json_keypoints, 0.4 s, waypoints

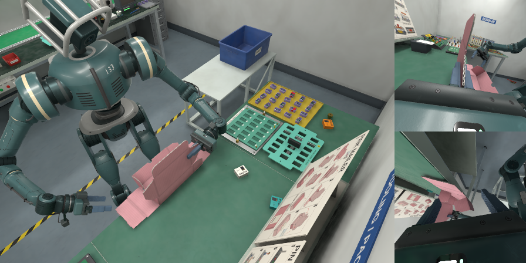R 380 -187 842, 21 80 -56, -85 -13 -50, 95. L 445 186 951, 27 -96 0, -96 -27 0, 2. Base. Camera 991 -72 1755, -58 33 -74, 55 84 -6
{"right": {"points": [354.7, -282.8, 909.6, 429.4, -179.6, 871.1, 330.9, -194.3, 813.1]}, "left": {"points": [413.2, 301.2, 951.4, 434.5, 182.5, 951.5, 456.1, 188.5, 951.4]}, "base": [0.0, 0.0, 0.000]}

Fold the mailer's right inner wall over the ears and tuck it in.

{"right": {"points": [348.3, -288.4, 860.0, 431.0, -192.9, 818.1, 327.7, -195.3, 767.1]}, "left": {"points": [413.4, 302.1, 943.4, 435.4, 183.7, 942.8, 454.7, 189.0, 942.0]}, "base": [0.1, 0.1, 0.000]}
